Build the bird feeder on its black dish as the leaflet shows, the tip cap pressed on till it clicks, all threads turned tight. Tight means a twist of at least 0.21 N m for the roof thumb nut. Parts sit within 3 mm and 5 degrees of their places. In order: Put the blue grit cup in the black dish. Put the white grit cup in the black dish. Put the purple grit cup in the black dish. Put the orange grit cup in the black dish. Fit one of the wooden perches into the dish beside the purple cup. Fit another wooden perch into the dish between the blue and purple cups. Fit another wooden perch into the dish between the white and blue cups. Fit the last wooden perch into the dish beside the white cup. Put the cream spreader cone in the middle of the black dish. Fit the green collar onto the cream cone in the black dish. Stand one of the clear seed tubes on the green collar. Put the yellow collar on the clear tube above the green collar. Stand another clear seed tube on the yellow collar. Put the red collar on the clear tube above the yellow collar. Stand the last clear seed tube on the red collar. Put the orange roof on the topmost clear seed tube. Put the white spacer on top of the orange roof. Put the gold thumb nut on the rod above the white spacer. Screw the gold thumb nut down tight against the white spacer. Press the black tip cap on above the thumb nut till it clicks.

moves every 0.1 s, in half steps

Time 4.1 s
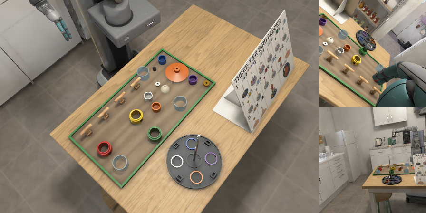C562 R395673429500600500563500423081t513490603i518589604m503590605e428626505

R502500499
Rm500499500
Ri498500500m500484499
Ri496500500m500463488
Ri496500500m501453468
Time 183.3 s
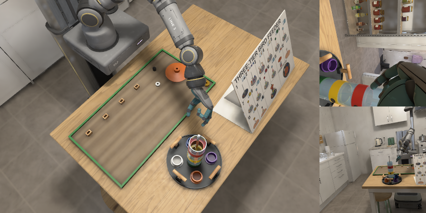C562 R519700346460577450578500437030t513509605i512569606m506536562e475631442

R478542641500528500500t500502500i501498500
R477542642500530500500t501513498i502487498m500500498
R477544642500530500500t500501500i500497500m499500500
R477546642500530500500t500501500i500496500
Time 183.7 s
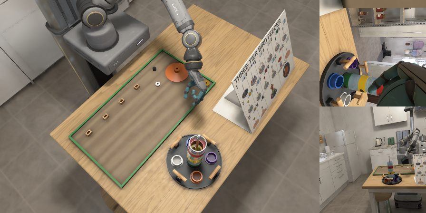C562 R515707369453577457567500426019t513516604i513561605m505536561e477635463

R477546642500530500500i499504500
R477546642501530502500
R477548642501530502500
R477548642501530502500i500501500
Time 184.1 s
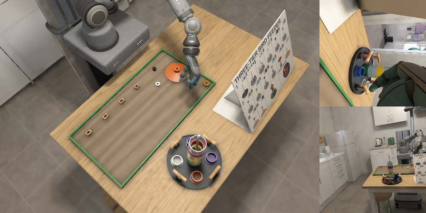C562 R511714392447577465555500416022t513515604i513564605m505536562e473640479

R477548642501528502500
R475548643501528502500
R477550642501530502500
R478554641501530502500
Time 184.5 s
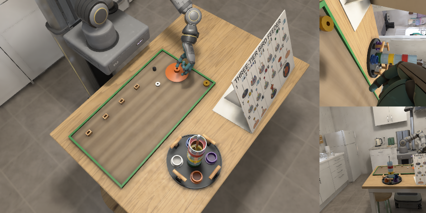C562 R508722415442577473541500409022t513515604i513564605m505536562e467645490

R481548617501526502500
R486532575
hold
hold
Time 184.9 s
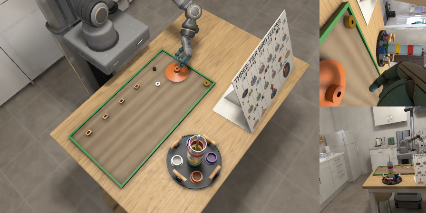C562 R505727428439576478533500406022t513515604i513564605m505536562e465648494

hold
R500500500
R500504500
R500526500
R500550500
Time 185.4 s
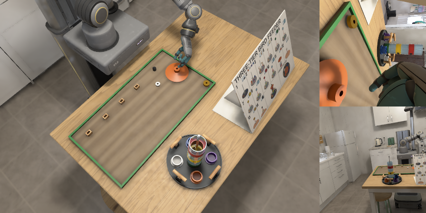C562 R505728428439576479533500406022t513515604i513564605m505536562e465649494

R500564500e515548504
R499566498e514546503
R501552497
R499540498
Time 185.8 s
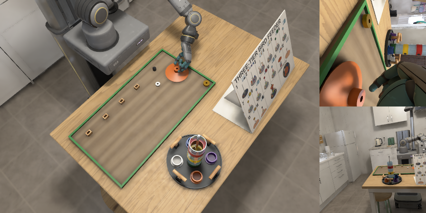C562 R505738428439576479533500406022t513515604i513564605m505536562e467656494

hold
R499510498
hold
hold
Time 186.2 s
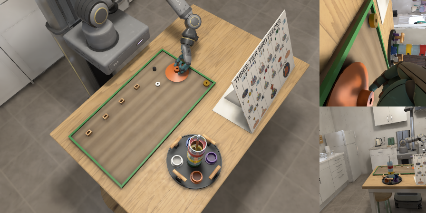C562 R505741428439576479533500406022t513515604i513564605m505536562e468657494

hold
Rt500505500i500496500
hold
Rt500505500i500496500
Rt500504500i500496500
Rt500504500i500496500
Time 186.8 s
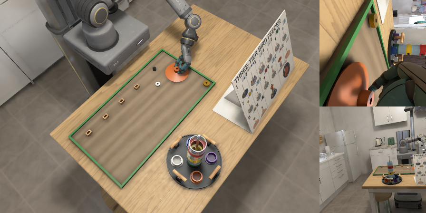C562 R505741428439576479533500406014t513520605i513559605m505536562e468657494

Rt500502500i500496500
Rt500502499i500498499
Rt500506498i500494498m501500498
Rt500508498i500493498m501500497
hold
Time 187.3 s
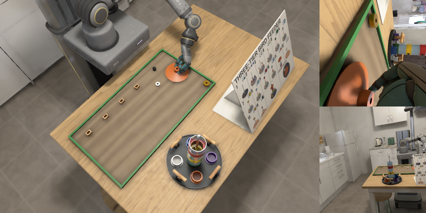C562 R505741428439576479533500406013t513522604i513558605m505536560e468657494

R501494497m500500497
R501482497i501493499
R502460482m500500497
R503432452
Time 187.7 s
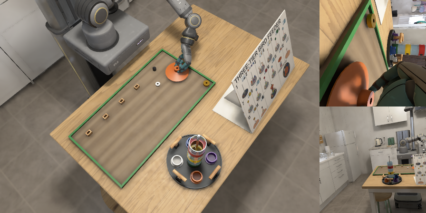C562 R506739428439576479533500406013t513522604i512558605m506536557e468656494

R506410421
R506400399m500500497
R508400388500492500500
R508402385500480500500
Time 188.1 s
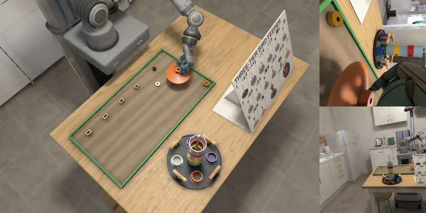C562 R507724414439577479533500406013t513522604i513558605m506536554e470648489

R510404384500468500500
R510404384498460501500m500501499
R512406383497456499500
R512406383499454498500
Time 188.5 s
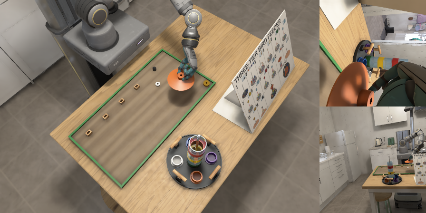C562 R509709396444577468551501414013t513522604i513558605m506537553e469638482

R513408382499454498500
R513408382500454500500
R516410382498454501500
R516410382500454500500
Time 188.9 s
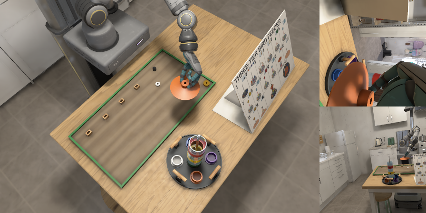C562 R512695377454577455571501429013t513522604i513558605m506537553e467626470

R515412381499454498500
R517412379499454498500
R517414377499454498500
R519416375499454498500
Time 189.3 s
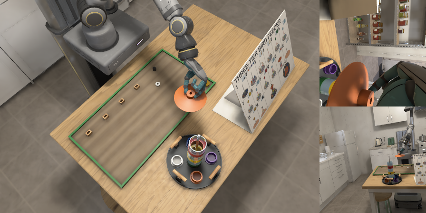C562 R515682358467577445586501449013t513522604i513558605m506537553e461616452

R518418371499454498500
R517422367499454498500
R512440363498458497500
R504468361499468496500
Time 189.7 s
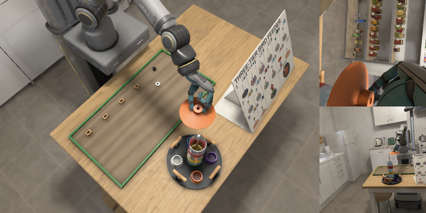C562 R519670337480576438596502472013t513522604i513558605m506537553e453615430

R497492383499478496500
R497504425
hold
R500504490
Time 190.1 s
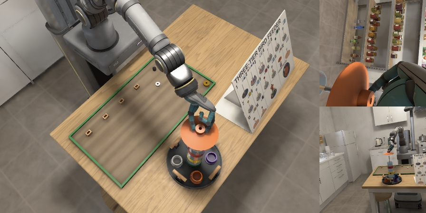C562 R519669322487576436598500481013t513522604i513558605m506537553e452620416

hold
hold
R498512501
R498522504
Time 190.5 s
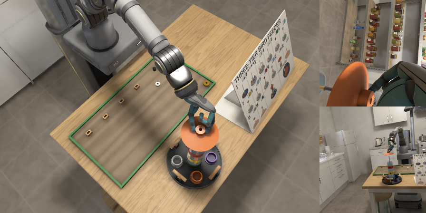C562 R519669322488576436598500481013t513522604i513558605m506537553e452621416

R498528504
R498530501
R500548500
R500568500
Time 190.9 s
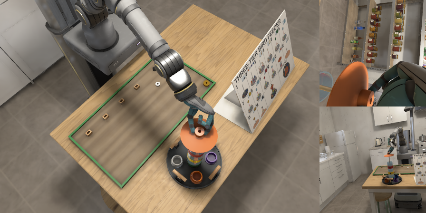C562 R519674322488576436598500481013t513522604i513558605m506537553e452621415

R500586500
R500588500t499507498m500501500
R500574500
R500552500
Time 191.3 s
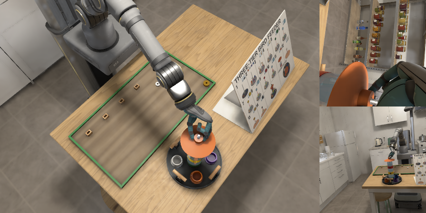C562 R519688322488576437598500481013t512522604i513558605m506538552e453624413

hold
hold
hold
hold
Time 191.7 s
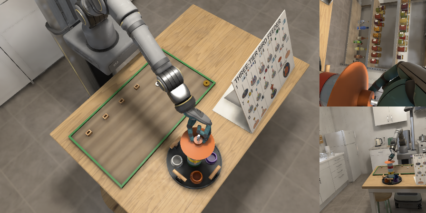C562 R519691322488576436598500481013t512522604i513558605m506538552e454625412

Rt500505499i501494499
Rt500502500i500498500
Rt500499500i500501500
Rt500499500i500501500
R499498498t500498500i500502500
R500496500t500498500i500502500
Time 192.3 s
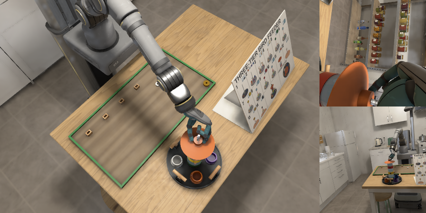C562 R519691322488576436598500481016t512520604i512559605m506538552e454625412

R501484509t500497500i500503500
R501474523500498500500t500497500i500503500m500499503
R488472557509490499500t500497500m500500505
R474478586516482499500m500500505
